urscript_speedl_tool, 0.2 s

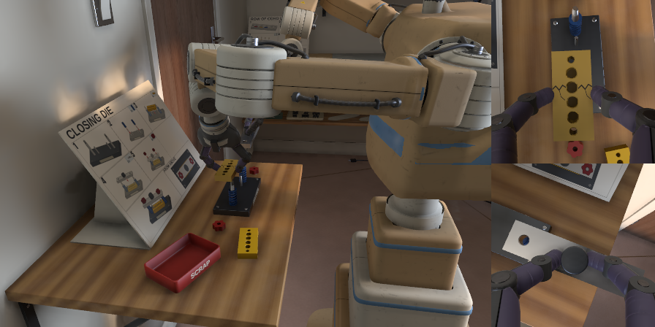R -7 385 1046, -49 87 -8, -15 0 99, 20, tips 0 -18 145, 0 19 146. L -59 408 847, 10 88 46, 97 1 -22, 34, tips 0 25 146, 0 -26 146. Base. Camera 1301, -2 43 90, 100 4 0

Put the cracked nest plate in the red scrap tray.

speedl(in_tool([0.001, -0.002, 0.000, 0.00, 0.00, 0.00]), a=5) # right
rq_move(244) # right
set_thumb([0.000, 0.000, 0.000]) # right
set_index([0.000, 0.000, 0.000]) # right
speedl(in_tool([-0.221, -0.034, -0.104, -0.10, 0.03, 0.15]), a=5) # left
rq_move(216) # left
set_thumb([0.000, 0.010, 0.000]) # left
set_index([0.000, -0.010, 0.005]) # left
set_base([0.000, 0.000, 0.00])
